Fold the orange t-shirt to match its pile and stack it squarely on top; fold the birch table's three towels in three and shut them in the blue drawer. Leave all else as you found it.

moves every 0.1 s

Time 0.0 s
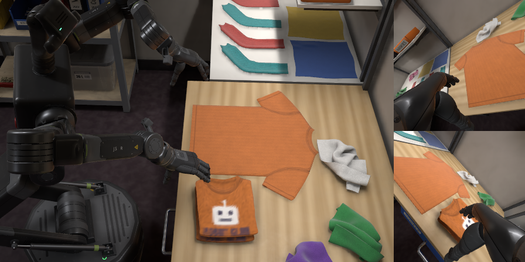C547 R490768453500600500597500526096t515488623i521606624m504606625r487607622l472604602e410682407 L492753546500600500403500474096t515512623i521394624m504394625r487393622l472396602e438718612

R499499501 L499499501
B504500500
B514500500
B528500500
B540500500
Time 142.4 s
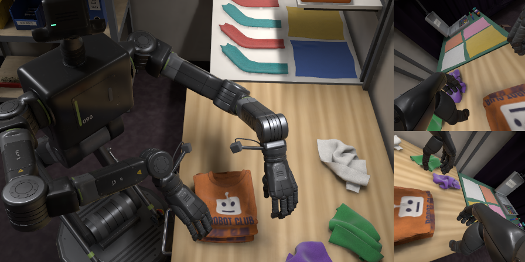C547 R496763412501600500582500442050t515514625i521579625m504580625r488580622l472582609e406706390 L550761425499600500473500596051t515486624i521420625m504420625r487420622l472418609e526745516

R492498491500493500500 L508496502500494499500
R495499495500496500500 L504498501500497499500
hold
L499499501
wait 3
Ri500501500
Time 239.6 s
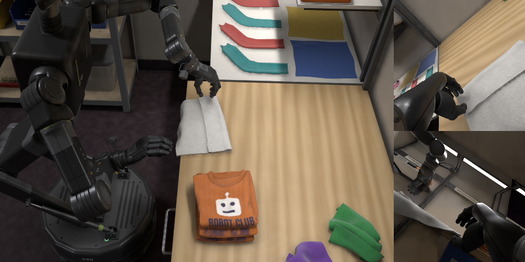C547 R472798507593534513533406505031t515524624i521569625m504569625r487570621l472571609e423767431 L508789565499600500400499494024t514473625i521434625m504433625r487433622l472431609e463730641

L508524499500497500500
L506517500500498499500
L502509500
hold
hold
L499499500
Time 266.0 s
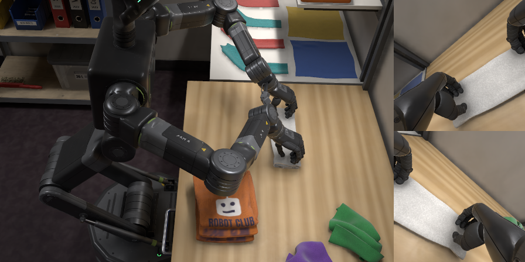C547 R575795498500600500600500497014t516536622i521564625m504564624r487562622l472564609e516730428 L577795546500600500400500503024t515472624i522433625m504433626r487433621l473431609e522732619

Rt500504499i500497499r500498500l500498500
Rt500498501r500498500l500498500 Lt500501500
Rt499495502i500502501r500498500l500498500
Rt499494502i500503501
Rm500500501r500499500 L499499500i499500500
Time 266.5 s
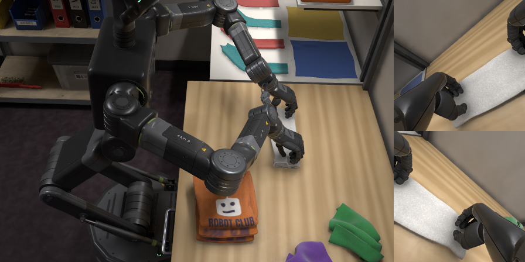C547 R575795498500600500600500497011t516536622i521562624m504562624r487560622l472562609e516730428 L577795546500600500400500503024t515473624i522434625m504433626r487433621l473431609e522732619

R499499500t500496501i500502501r500499500l500499500 Lm500500499
hold
Lt501500500
Rr500499500
R500499500t500498501 L500499500m500500501
R508499500 L508499500i500501500
R517500499 L517500499
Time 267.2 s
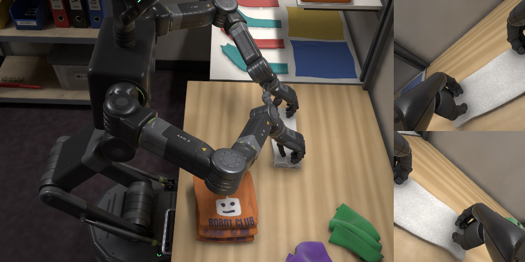C547 R577794498500600500600500497016t516532624i521563625m504562625r487559622l472561609e516730429 L579795546500600500400500503024t515473624i521434625m504434625r487433621l473431609e522732619

R522500499r500499500l500499500 L523500499
R523500499 L524500499
R523499499 L523499499i500499500
R521499499 L521500499
R514499499 L515500500
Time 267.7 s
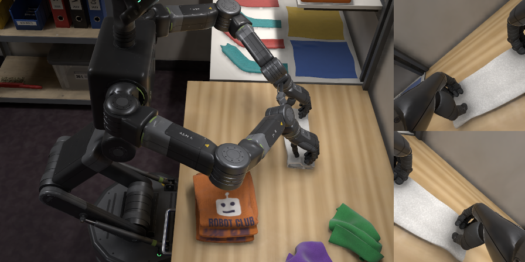C547 R589794498499600500600501497016t516531624i521563625m504562625r488558622l472560609e519730433 L591795545500600500400500503023t515473624i521435625m504434625r487433621l473431609e525732613

R506500500 L506500500i501499501
Li501498501
Lt500500501
hold
R499496499500500499500r500501500l500501500 L499497500t500505501i500494500m501494501r500495500l500496500
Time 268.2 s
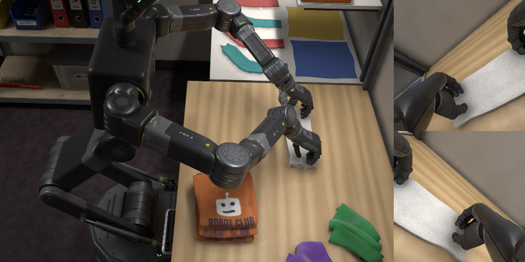C547 R590795498499600500600501497016t516531624i521563625m504562625r487558622l472560609e519730434 L591795545500600500400500503024t515473625i521434626m504434625r487433621l473431609e525732612

R498489499t499496500i500504500m500504500r500506500l500506500 L499490500500500499500t499507500i500492500m501493501l500495500
R498480499500501497500t499492500i500508500m500509500r500512500l499512500 L498480500500501497500m500493500
R497472500500501496500t500491500i500508500m500509500r500513500l500510500 L498471500500501496500t500503499i500497499m500497499
R497468498500501495500l501509500e498484493 L497467500499502496500t500500499i499501499m499501499e499484508
R497470494500501496500m500503500 L495467499499504495500i499502500e498484509
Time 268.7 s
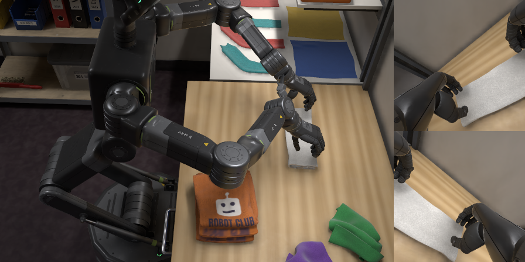C547 R589783497505600500600495495034t515522624i521572625m504572625r487572622l472573609e519726431 L591784545505600499400505505036t515479624i521427625m504427625r487428622l473426609e525728615

R499474486500501496500 L494471497499506494500t500499500e497487509
R500475477500501496500t500499500 L493473494499507494500i500501500
R501477467500502496500 L491476490499508494500
R501479459500502496500 L489477488499508493500
R501482455500501496500 L488478486499508493500
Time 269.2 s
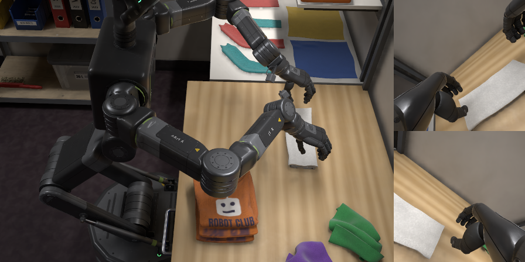C547 R590772482512599500599488493036t515522624i521572625m504573625r487572622l473575609e512721421 L587771541516599496403517518034t515478624i521429625m504428625r487428622l473426609e523723619

R501485452500501497500e477494473 L488480485499508494500
R501488452500502497500e476495474 L488481485499508494500
R501492453500502496500e476498476 L488482486498508494500
R500496456500502496500e475501477 L488483487498508494500
R500497458500501497500 L489482488498508494500
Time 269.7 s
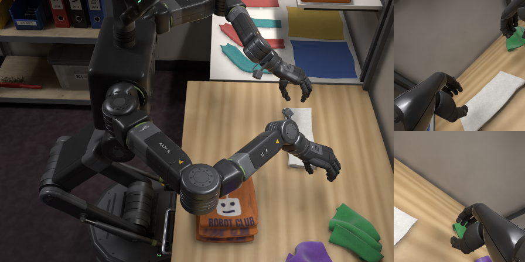C547 R591768458518598500598482490036t515522624i521572625m504573625r487572622l473575609e500719408 L582762533526596491409527530034t515478624i521429625m504428625r487428622l473426609e522721621

R500499460500501497500 L490483488498509495500
R500501459500501497500 L490484488497509495500
R499501460500501497500 L489485488497509495500
R499502460500501497500 L489485488497508495500
R499504461500501497500 L490486488498508495500
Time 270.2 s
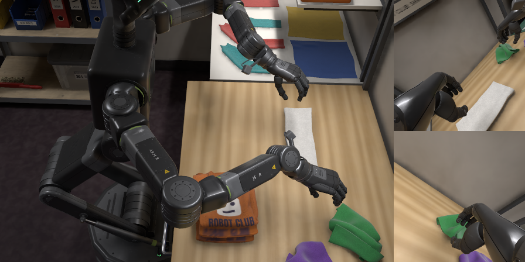C547 R592769437523597499597477489036t515521624i521572625m504573625r487572622l473575609e489721400 L578754526533593483417537542034t515478624i521429625m504428625r487428622l473426609e521720622

R499505463500501497500e485500491 L491487489498508495500
R499505469500501498500 L491490491498507496500e499497502
R499504477500501498500 L493493494498505497500
R499502485 L496494497499503498500
R499501493 L497498499
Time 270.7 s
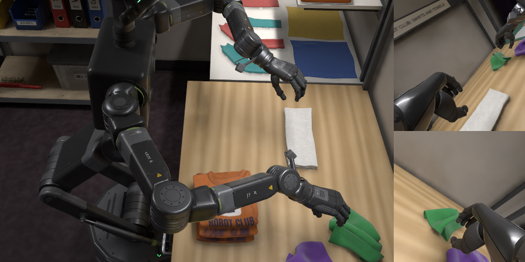C547 R592772424526597499596474487036t515521624i521572625m504573625r487572622l473575609e483721397 L575751522536591478423542549034t515478624i521429625m504428625r487428622l473426609e521719623

hold
L499499501
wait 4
R499498502
hold
hold
hold
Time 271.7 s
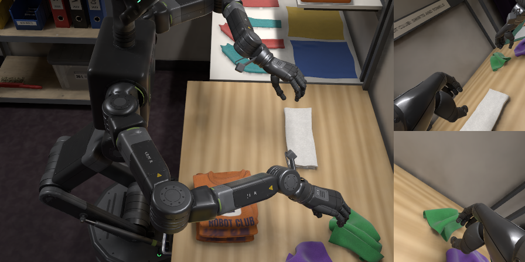C547 R592772424526597499596474487036t515521624i521572625m504573625r487572622l473575609e483721397 L575751522536591478423542549034t515478624i521429625m504428625r487428622l473426609e521719622

R496492502499500499500t500502500l500499500 L504501500501500499500t500499500r500502500l500502500
R493486504t500508499i500497500m500498500 L510503498502501497500t501490498i500504499m500502499
R488478506499501498500t500503500i500499500m500499500 L517506495504501495500t500498500i500501500m500502500
R484473508499501497500t500498500 L521508493505501494500t501492499i500503500
R481468510499500496500 L526510492507501493500t501483495i500509498m500505499
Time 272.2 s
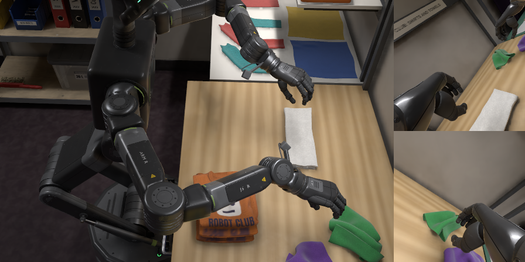C547 R587763427529596498595470487032t515524624i521571625m504571625r487572622l473574609e479720395 L583754520542589483427544552025t516471624i521431625m504430625r487430621l473428609e523720619

R479466512499500497500i500501500 L527511491507501492500t500499500i501500500m501500500e509502481
R478467514498500497500 L527511491507501491500t499509502i500497501m500500501
R477468516498500497500 L526510492507501491500t499513503m500498501
R476470517499498497500 L525510493507501493500
R476471518500495498500 L524509493506501493500
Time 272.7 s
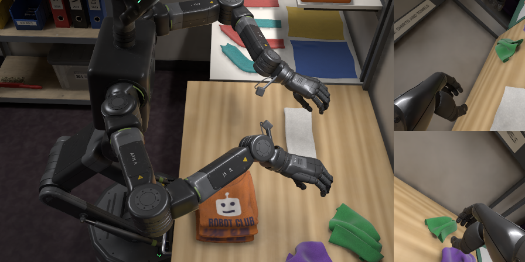C547 R576747434535594496593465489035t515522624i521571625m504571625r487572622l473574609e472717392 L597759515553585493434546559029t515475624i521431625m504431625r487430621l473428609e527722609

R475473519500494499500 L523509493506501493500
R475473522500494500500 L522509492506501493500
R474475524500494500500 L521509493506501494500
R474476525500494499500 L520508494505501494500e504503482
R475479524500494499500 L518507495504501494500
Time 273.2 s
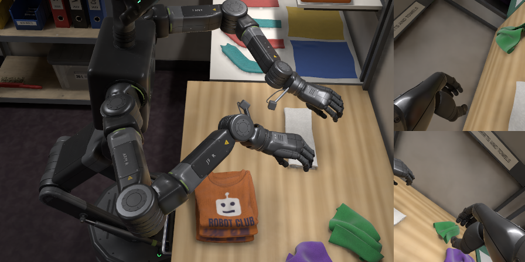C547 R563735444537593500593463499035t515522624i521571625m504571625r487572622l473574609e467715391 L609764512561579500440546565030t515475624i521431625m504431625r487430621l473428609e530725599

R478482523500495499500 L515504495504501494500
R482487520500496500500 L511504497504500496500
R487490515500497500500 L508502498503500497500
R492494509 L504501500
hold
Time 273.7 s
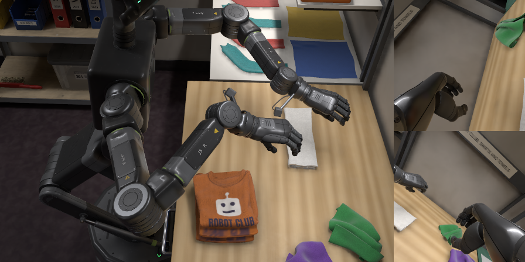C547 R557730451537593501593463504035t515522624i521571625m504571625r487572622l473574609e466714391 L614766510565575504443546568030t515475624i521431625m504431625r487430621l473428609e531726594

hold
hold
B500498496
B501491484
B503481467
B504471451
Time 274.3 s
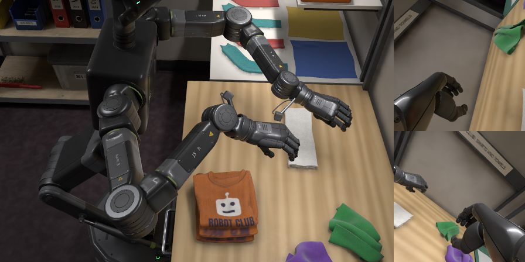C547 R553730443537593499593463499035t515522624i521571625m504571625r487572622l473574609e460714386 L613766499566575500446547570030t515475624i521431625m504431625r487430621l473428609e535726585

B504465441
B504462435
B504461433
B504464438
B504470448
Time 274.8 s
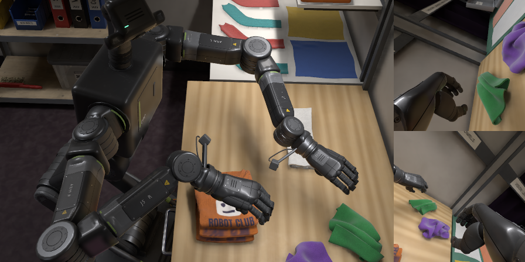C547 R531731397536593491590463477035t515522624i521571625m504571625r487572622l473574609e427714365 L602766438564575485464546581030t515475624i521431625m504431625r487430621l473428609e546726542

B503479462
B502489479
hold
hold
hold
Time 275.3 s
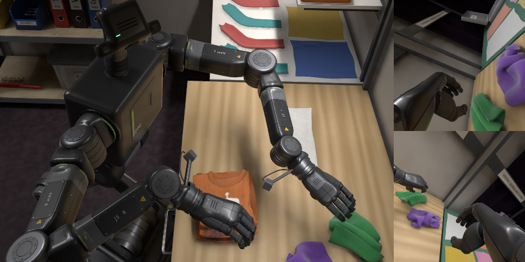C547 R522730386535593488588463471035t515522624i521571625m504571625r487572622l473574609e417714360 L596766421563575481470546584030t515475624i521431625m504431625r487430621l473428609e548726529

hold
hold
hold
hold
hold
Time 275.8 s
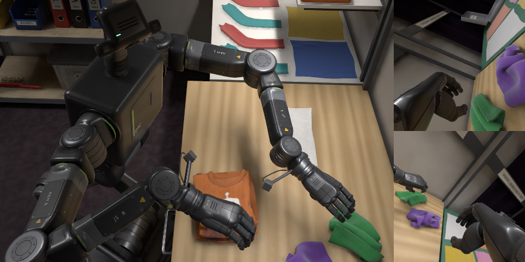C547 R522731385535593488588463471035t515522624i521571625m504571625r487572622l473574609e416714361 L596766421563575481470546584030t515475624i521431625m504431625r487430621l473428609e548726528

hold
hold
hold
L499504501
L499510502
L499518502
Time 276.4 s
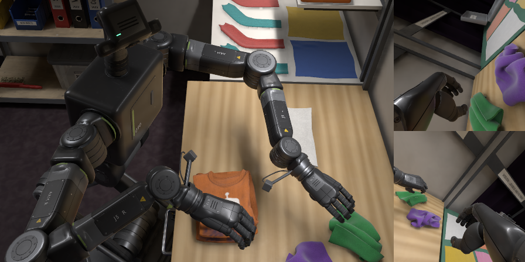C547 R522730386535593488588463471035t515522624i521571625m504571625r487572622l473574609e416714361 L596768421563576481470546584030t515475624i521431625m504431625r487430621l473428609e548728528

L500522502
L499527502
L499529502
L499529502e495518496
L499526502
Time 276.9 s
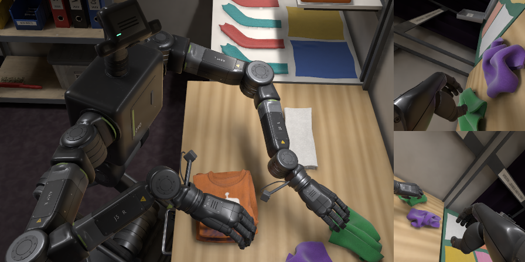C547 R522730386535593488588463471035t515522624i521571625m504571625r487572622l473574609e416714361 L596782421563576481470546584030t515475624i521431625m504431625r487430621l473428609e546737527

L499519502
L499515502
L500507501500499499500
hold
L499498501
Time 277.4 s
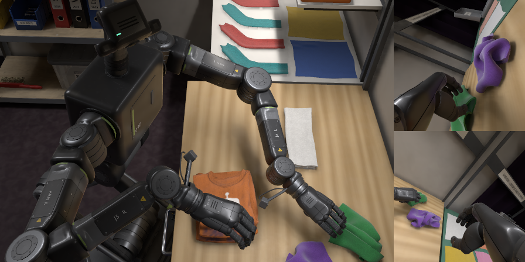C547 R522730386535593488588463471035t515522624i521571625m504571625r487572622l473574609e416714361 L596789421563575481470546584030t515475624i521431625m504431625r487430621l473428609e544742526

hold
hold
L501500501
L502502500
L503505499
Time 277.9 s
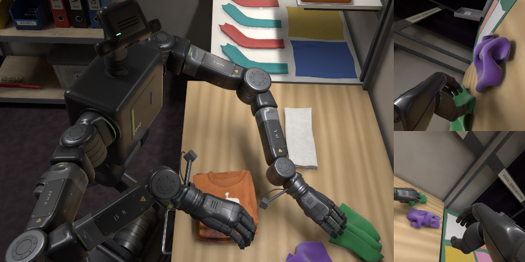C547 R522730386535593488588463471035t515522624i521571625m504571625r487572622l473574609e416714361 L596790421563575481470546584030t515475624i521431625m504431625r487430621l473428609e544742526

L504506499500501501500
L506506498
L507505498
L508503496
L509502496
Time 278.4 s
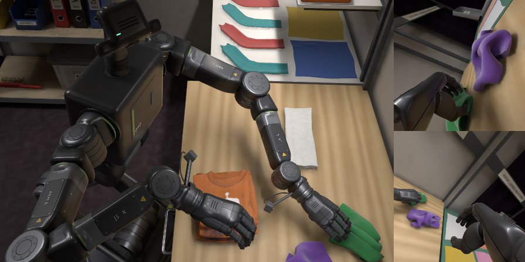C547 R522730386535593488588463471035t515522624i521571625m504571625r487572622l473574609e416714361 L600793419562576481470546584030t515475624i521431625m504431625r487430621l473428609e543744523

L509500496
L508500497
L506498497
L504498498
L503498500
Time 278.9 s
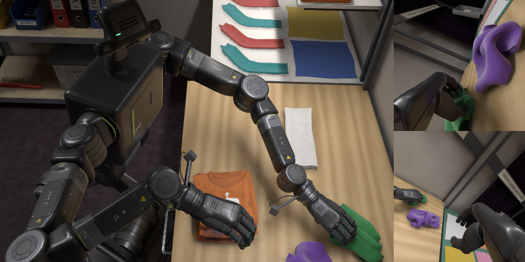C547 R522730386535593488588463471035t515522624i521571625m504571625r487572622l473574609e416714361 L603793417562576481470546584030t515475624i521431625m504431625r487430621l473428609e541744519

hold
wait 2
Lt500494500i500505500m500505500r500505500l500505500
L500498502
L500497503i500506500m500505500r500505500l500505500
L500496503t500496500i500506500m500505500r500505500l500505500
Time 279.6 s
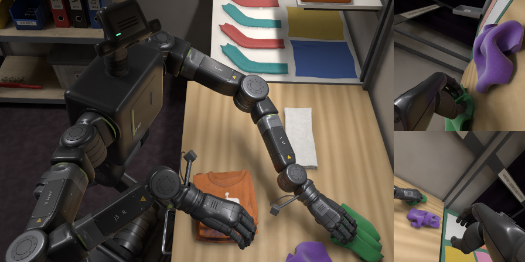C547 R522730386535593488588463471035t515522624i521571625m504571625r487572622l473574609e416714361 L604793418562576481470546584019t515470624i521436626m504435625r487435622l472433609e541744519

Lt500496500i500505500m500505500r500505500l500505500
L500497502t500496500i500506500m500505500r500505500l500505500
Lt500496500i500506500m500505500r500505500l500505500
Lt500496500i500506500m500505500r500505500l500505500
Lt500495500i500506500m500505500r500505500l500506500
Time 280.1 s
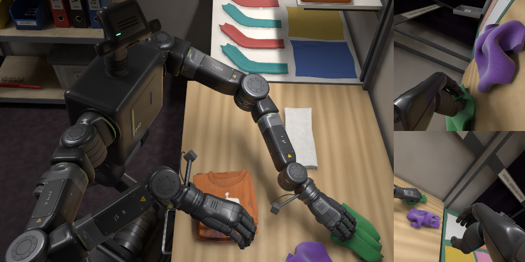C547 R522730386535593488588463471035t515522624i521571625m504571625r487572622l473574609e416714361 L604792418562576481470546584006t515465625i521444626m504443625r487443622l472441609e542743519

Lt500495500i500507499m500505500r500505500l500506500
Lt500494500i500508499m500506500r500505500l500506500
Lt500493499i500508498m500506499r500506500l500506500
Lt500496499m500507499r500506500
Lt501484495i499509497m500505497
